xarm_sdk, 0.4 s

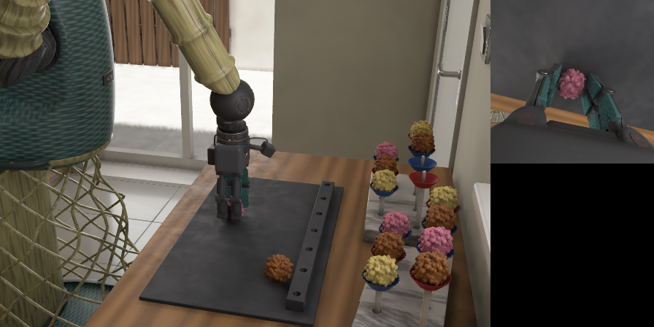R 591 -294 43, 0 1 -100, -3 -100 -1, 48. Base. Camera 842 -1386 627, -18 90 -40, 98 20 0
arm.set_servo_cartesian([591.0, -294.1, 43.2, -179.6, 0.0, -1.8])
arm.set_gripper_position(361)
base.move(0.0, 0.0, 0.0)

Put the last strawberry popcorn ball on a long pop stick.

arm.set_servo_cartesian([601.0, -291.9, 66.5, -179.6, 0.0, -1.8])
arm.set_gripper_position(349)
